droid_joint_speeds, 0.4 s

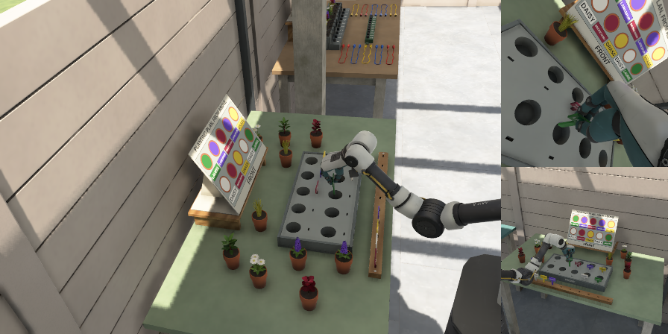R joints 50 5 81 1 -90 -21, 646 -292 110, 4 -26 -97, 97 23 -2, 0, tips 15 38 124, 25 51 126, 6 53 125, -10 42 56, -22 42 51. Torso joints 343. Base. Camera 188 890 1161, 45 -65 -61, -86 -50 -9

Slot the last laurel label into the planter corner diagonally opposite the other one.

[0.01, 0.02, -0.03, 0.03, 0.02, 0.00, 1.00, 0.000, 0.000, 0.000, 0.000, -0.003, -0.002, 0.000, 0.000, 0.000, 0.000, 0.000, 0.000, 0.000, 0.000, 0.000, 0.000, -0.120, 0.177, 0.166]
